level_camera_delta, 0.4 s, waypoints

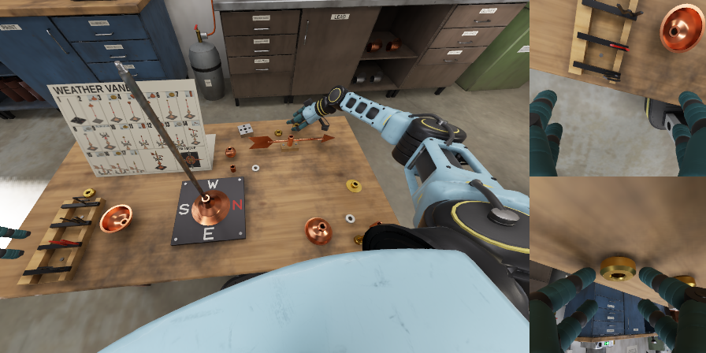R 133 523 622, -56 74 37, -55 0 -84, 40, tips 19 -28 131, 19 28 131, -19 29 131, -19 -29 131. L -522 342 49, 0 100 0, 94 0 34, 112, tips 19 66 131, 19 -66 131, -19 -66 131, -19 66 131. Base. Camera 552, 0 84 54, 100 0 0

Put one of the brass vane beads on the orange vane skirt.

R500505500500500500501t500500500i500500500m500500500r500500500 L500500500 B500500500
